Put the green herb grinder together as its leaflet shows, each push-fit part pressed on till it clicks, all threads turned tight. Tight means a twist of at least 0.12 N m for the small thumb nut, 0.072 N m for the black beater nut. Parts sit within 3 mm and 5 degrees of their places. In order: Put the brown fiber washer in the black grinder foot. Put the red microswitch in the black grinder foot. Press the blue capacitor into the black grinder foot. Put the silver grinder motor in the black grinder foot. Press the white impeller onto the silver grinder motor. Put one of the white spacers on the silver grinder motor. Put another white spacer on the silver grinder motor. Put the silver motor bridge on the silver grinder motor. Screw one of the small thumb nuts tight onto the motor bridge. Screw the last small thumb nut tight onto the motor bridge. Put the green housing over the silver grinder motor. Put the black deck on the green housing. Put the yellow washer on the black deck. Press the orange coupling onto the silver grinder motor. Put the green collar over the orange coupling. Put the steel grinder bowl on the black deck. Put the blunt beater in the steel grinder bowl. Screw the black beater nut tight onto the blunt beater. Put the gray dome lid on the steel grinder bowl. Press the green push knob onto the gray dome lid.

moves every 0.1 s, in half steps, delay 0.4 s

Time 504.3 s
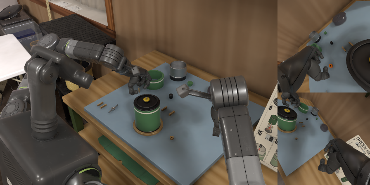C536 R544637398499600500534501594016t517525606i517569608m506544574r490540566l479539559e535627307 L489663482500600500426500433023t518479613i516425616m507457583r490460566l478461559e403623507

hold
Lt499501500
hold
hold
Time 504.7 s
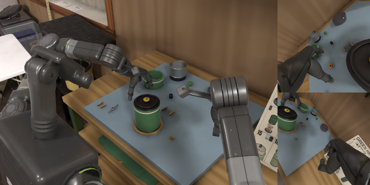C536 R544637398499600500534501594016t517525606i517569608m506544574r490540566l479539559e535627307 L489663482500600500426500433096t517510624i523396625m505400625r490460566l478461559e403623507

L498500500500504500500t500492502i500503501m500503500
L498502500500506500500t500488501i500508501m500508500
L498502500500508500500t500489501i500512501m500512500
L498502500500510500500t500489500m500512500
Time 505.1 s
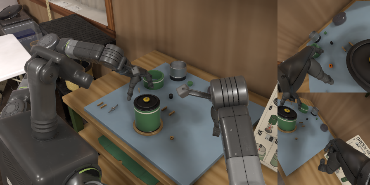C536 R544637398499600500534501594016t517525606i517569608m506544574r490540566l479539559e535627307 L489663482500600500426500433096t515513623i524394624m506394625r490460566l478461559e403623507

L498504500500512500500t500488500i500505498m500512500
L498504500500512500500t500489500i500507499m500512500
L498504500500510500500t500489500i500510500m500512500
L496504500500510500500t500489500i500512500m500512500
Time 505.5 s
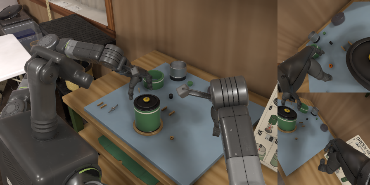C536 R544637398499600500534501594016t517525606i517569608m506544574r490540566l479539559e535627307 L490664482500600500423500436080t515500625i523406627m506404625r490460566l478461559e402624507

L496504500500510500500t500490500i500511500m500512500
L498504500500512500500t500491500i500512500m500507500
L498504500500512498500t500498500i500505500m500505500
L498504500500510498500t500497500i500506500m500503500
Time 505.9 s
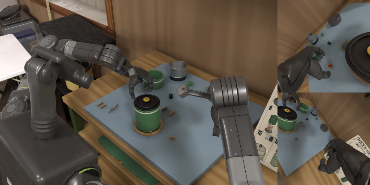C536 R544637398499600500534501594016t517525606i517569608m506544574r490540566l479539559e535627307 L490665482500600500418500443053t515486625i523416626m506420625r490460566l478461559e401626508

L498504500500510500500t500495499i500504499m500504499
L498504500500510500500t502479494i499511497m500510496r500499498l501499498
L498508500500508500500t500496499i500502499m500502499r499500500l501500500
L496510500t499505501i501498501m500497501l500500501
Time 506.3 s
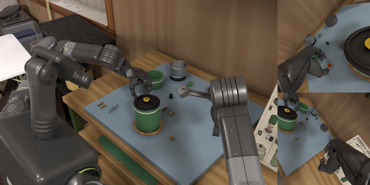C536 R544637398499600500534501594016t517525606i517569608m506544574r490540566l479539559e535627307 L490666482500600500414500450034t515478625i523428626m506430625r490460566l478461559e399627509

L498510500t499510503r500500501
L498508500
L498508500
L498506500
